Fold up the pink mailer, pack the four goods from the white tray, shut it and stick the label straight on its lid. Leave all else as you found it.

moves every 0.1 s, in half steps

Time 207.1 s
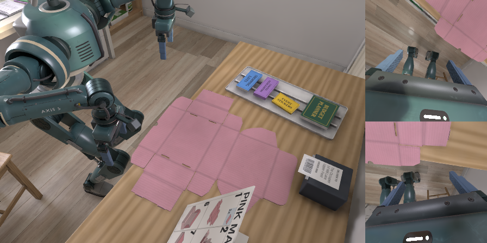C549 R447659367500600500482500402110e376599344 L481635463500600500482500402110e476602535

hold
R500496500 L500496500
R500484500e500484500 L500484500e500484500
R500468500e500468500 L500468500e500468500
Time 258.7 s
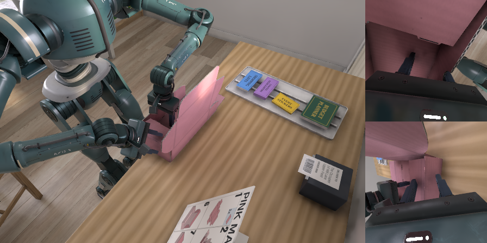C549 R477672380557574536472559424047e377620330 L479686418499600500416499554053e514619484

R505512508492522514500
R507512503478522513500
R509510499472522512500
R508508497469520514504
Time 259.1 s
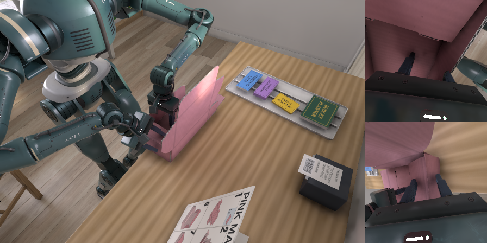C549 R478672381554582515455544422048e385622331 L479686418499600500416499554053e514619484

R511508494469514509500
R514510492467508507500
R516508493466506506500
R516508493466506504500
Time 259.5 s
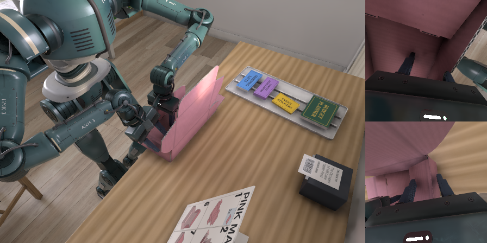C549 R481673381552585492449523417051e396626333 L479686418499600500416499554053e514619484

R514510491466506504500
R513510490466508504496
R508518490473510504500
R504528491479510505493
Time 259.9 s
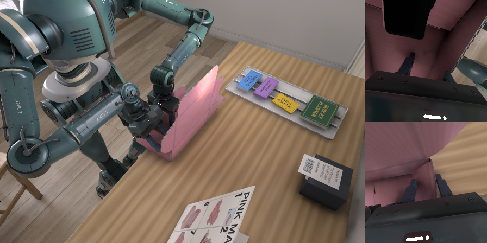C549 R482675380549582471444504417043e407629338 L479686418499600500416499554053e514619484

R500530489488508504500e515508510
R497526490495504502490e501502503
R494516487499500502486
R493510484499500502482
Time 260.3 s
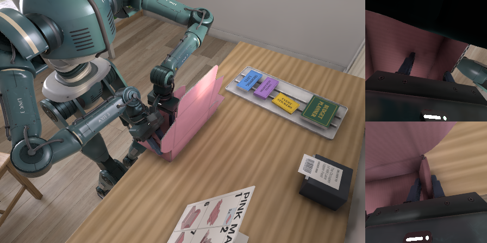C549 R481679378547582467443500418025e407630339 L479686418499600500416499554053e514619484

R493508484496502505500
R491508484491504507500
R493510484491504507490
R494510487493502508490
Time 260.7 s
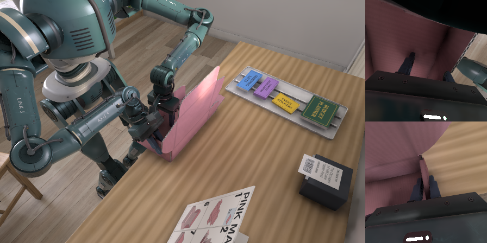C549 R480679377546581465441498419015e407630339 L479686418499600500416499554053e514619484

R495512485493502508492
R495514485490502509494
R496514488491502507495
R496514488493504506495
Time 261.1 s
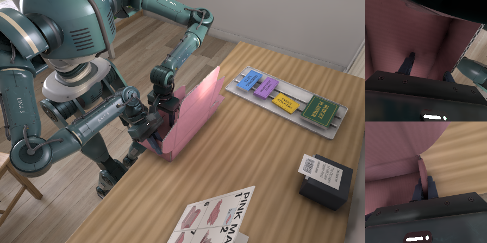C549 R480679376545581464442496419009e407629339 L479686418499600500416499554053e514619484

R496520488495504507495
R495530490496502505500
R498536489493502497504
R501538487484502485500
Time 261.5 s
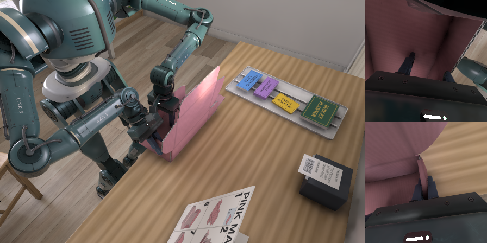C549 R480679376550578462442498419009e406630339 L479686418499600500416500554054e514619484

R501538487482502485507
R498536489489502496500
R497536490
hold
